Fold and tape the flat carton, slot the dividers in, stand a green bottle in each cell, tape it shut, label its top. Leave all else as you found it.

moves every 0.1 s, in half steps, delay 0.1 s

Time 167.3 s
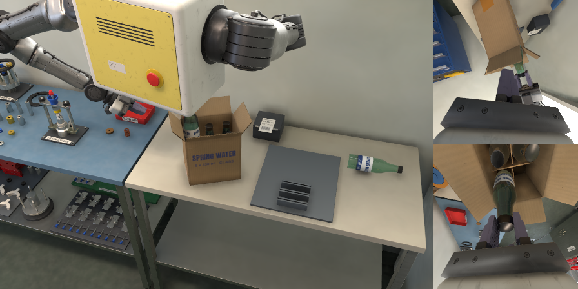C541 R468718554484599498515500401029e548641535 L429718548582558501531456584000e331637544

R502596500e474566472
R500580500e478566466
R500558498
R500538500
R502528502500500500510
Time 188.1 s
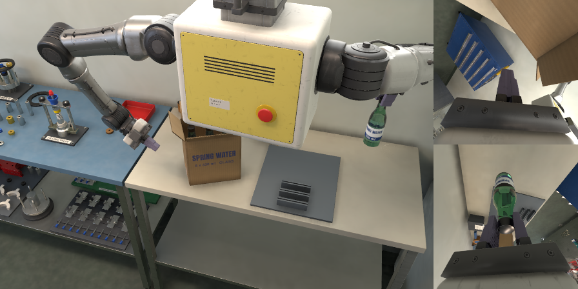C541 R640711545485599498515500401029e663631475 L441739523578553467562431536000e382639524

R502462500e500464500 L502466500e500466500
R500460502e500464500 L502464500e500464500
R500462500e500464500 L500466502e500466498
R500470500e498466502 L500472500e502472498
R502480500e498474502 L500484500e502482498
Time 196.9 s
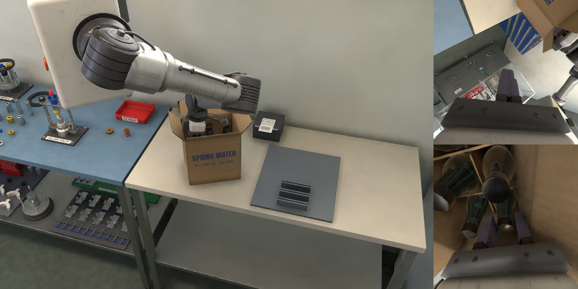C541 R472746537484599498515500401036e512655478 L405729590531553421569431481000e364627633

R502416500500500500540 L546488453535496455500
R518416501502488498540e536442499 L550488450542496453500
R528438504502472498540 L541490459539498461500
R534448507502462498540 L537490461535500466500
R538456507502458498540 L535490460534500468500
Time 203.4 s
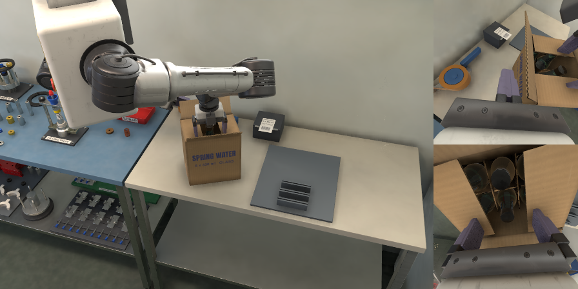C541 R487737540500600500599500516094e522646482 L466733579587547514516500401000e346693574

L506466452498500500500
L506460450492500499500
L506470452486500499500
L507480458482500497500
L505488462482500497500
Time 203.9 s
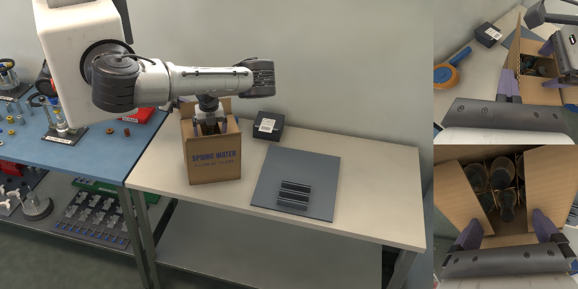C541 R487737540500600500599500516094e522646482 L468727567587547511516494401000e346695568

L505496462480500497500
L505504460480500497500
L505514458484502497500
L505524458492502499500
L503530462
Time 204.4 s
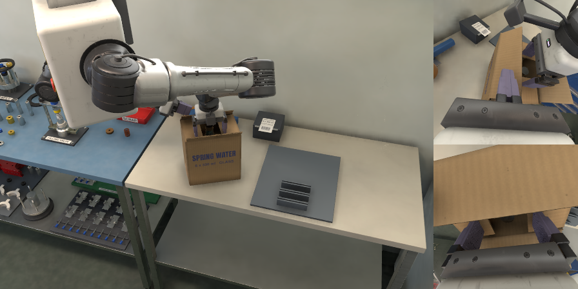C541 R487738540500600500599500516094e522646482 L469726557589546504516479404000e347697563

L502532468
L501526480
L498516494
hold
hold
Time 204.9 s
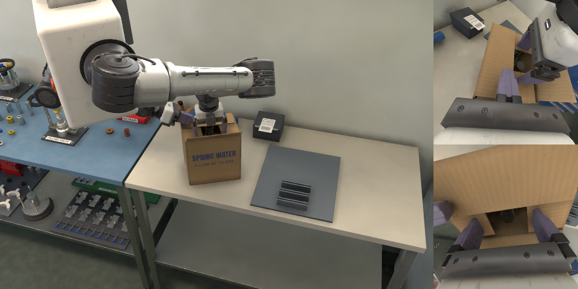C541 R487738541500600500599500516094e522646482 L470732551589545503515478404000e348699556

hold
R500452498500500500460e512462499
R502406494502500500460e525428490
R521408482510500501460
R537440461520500503500
R555470438530500506460
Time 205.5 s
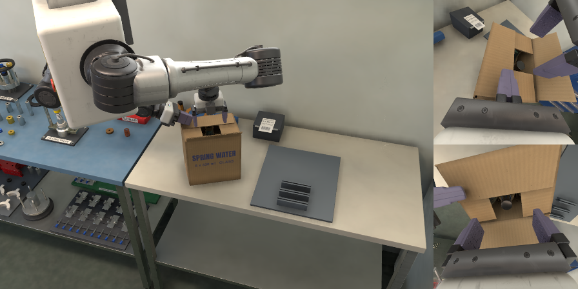C541 R489722538499600505599500516086e529633473 L470732551589546503515477404000e348699556

R566488427538500507460
R568498423540500507460e526502343
R566500427538500505460
R557510436532500504460
R544524451524500504460
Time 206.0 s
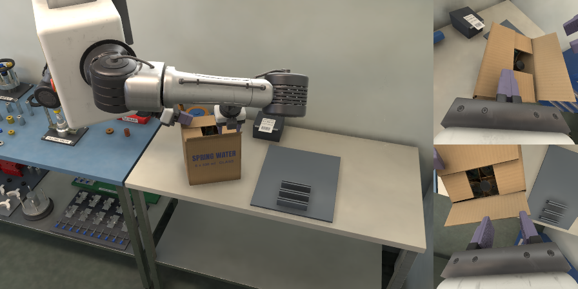C541 R506719520494593536599500516046e535633440 L470732551589546503515477404000e348699557

R524544476514500501464
R508556495
R497540520
R493512538
R495488544 L500506502
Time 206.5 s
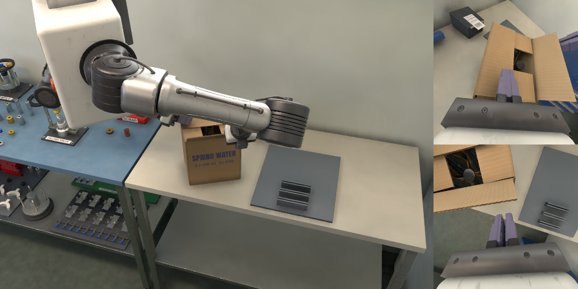C541 R511729515493588546599500516000e533641430 L470732551589546503515477404000e348699556

R493476542
R495478542e505486538
R493484544e503490542
R492482550e500494548
R492480558e500492550
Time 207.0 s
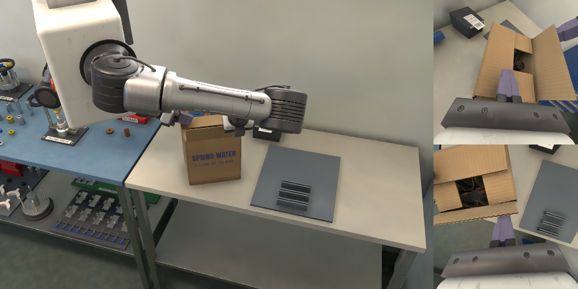C541 R509725528493588546599499516000e534639443 L470732551589546503515477404000e348699556

R491488566e498496556
R489498567e493502562
R489506563
R490512557
R492526548
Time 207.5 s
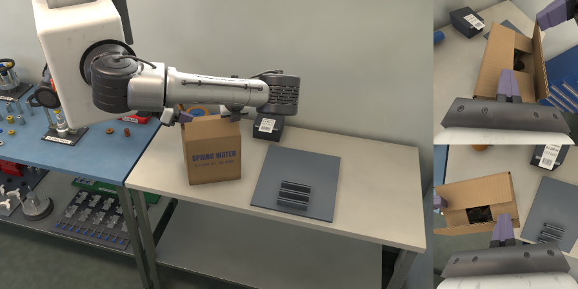C541 R507723544493588546599500516000e533640456 L470732551589546503515477404000e348699556

R493538536
R496542524
R497538516
R497532510
R498524504
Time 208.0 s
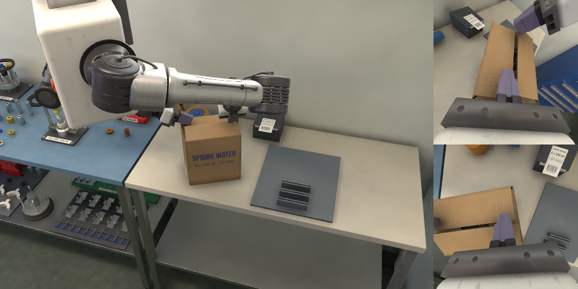C541 R506732552493589546599500516000e529647465 L470732551589546503515477404000e348699556

R500514500
hold
hold
L495488542500500502540
L494476584502500504540
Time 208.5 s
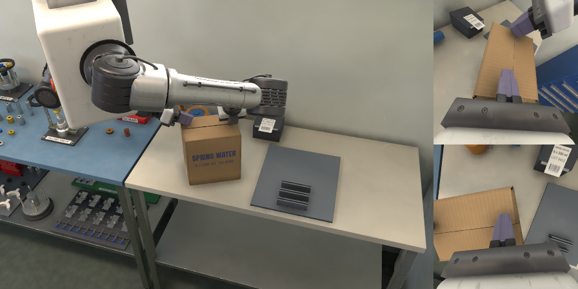C541 R505734553493588546599500516000e528649466 L470732551589546503515477404000e348699556

L506488605507504517540
L519510600512506531540e551478646
L529522600515508539540e572474644
L531530599515510541540
L531534599517510543533
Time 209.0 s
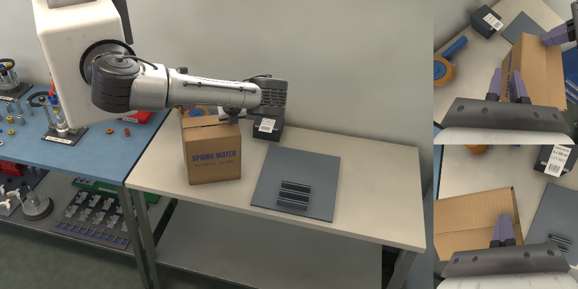C541 R505734553493588546599500516000e528649466 L474732579576565504514489402027e361691596

L529536598517508543500
L531538593513512539500
L534544587509516535500
L536552583506520531500
L536558577500526524500
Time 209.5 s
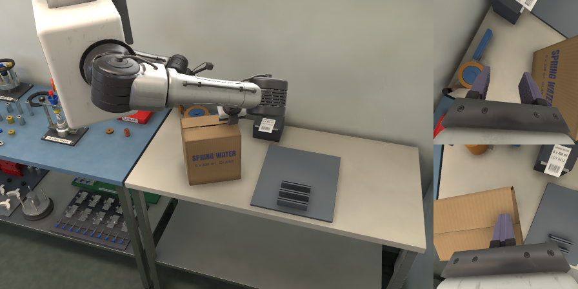C541 R505734553493588546599500516000e528649466 L483744604548588506503505400056e384685614

L537562573498528522500
L539566569498528522500
L541568567498530522500
L535562565499528520500
L519538540499516512500
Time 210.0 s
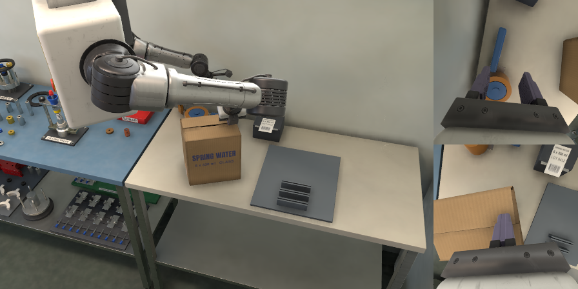C541 R505734553493588546599500516000e528649466 L492760622530595495478502403056e403684616

L505514512
hold
hold
hold
R500504500e502502502 L498506502e498510498
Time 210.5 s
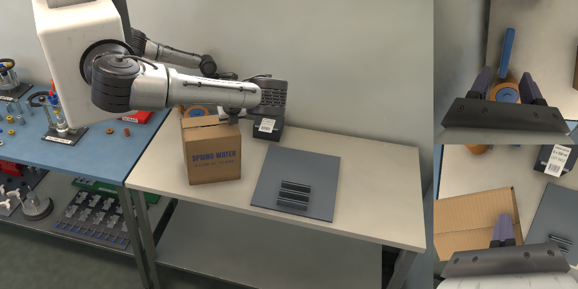C541 R505734553493588546599500516000e528649466 L495765628525597492471500404056e412685614

Re504504500 L498516502e498518498
Re506510496 L498524500e498526500
Re506512494 L500528500e500528502
Re506512494 L500528500e500528502
R500506500e504512496 L500522500e500524500
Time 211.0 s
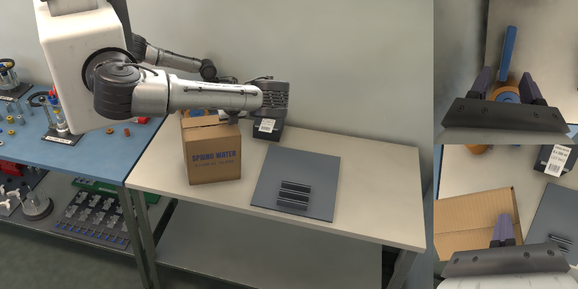C541 R505734553493588546599500516000e529650465 L495770628525597492471500404056e411690614

L500512500e500514500
hold
L500500502
hold
hold
L498534500
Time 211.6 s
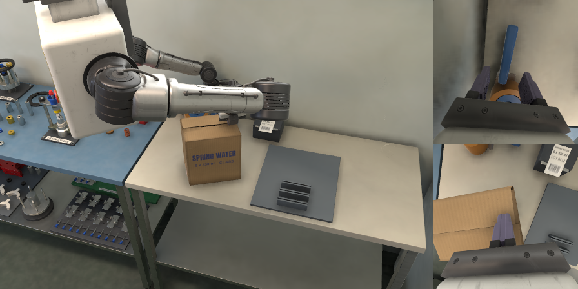C541 R505734553493588546599500516000e530651465 L495773628525597492471500404056e411693614

L496568500500502500500
L496568498
L500550502
L500542502
L500540500
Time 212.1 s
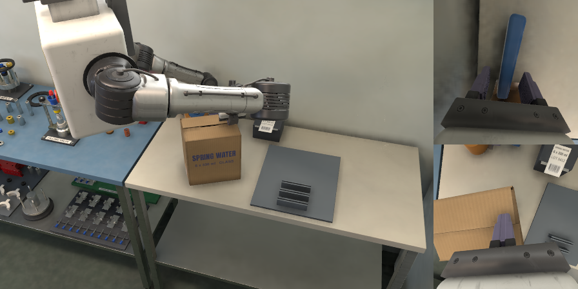C541 R505734553493588546599500516000e530651465 L495787627525597492470500405056e418698608

L498524502
hold
L498500502
L500500500500500500460
L500500500500500500460
L500500502500500500460
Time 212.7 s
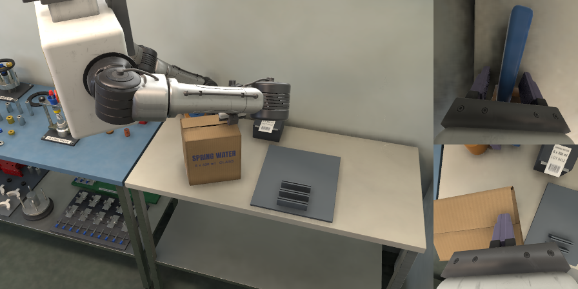C541 R505734553493588546599500516000e530651465 L495791627525597492470500405056e422699604

hold
hold
L500500500500500500460
L500500500500500500461
hold
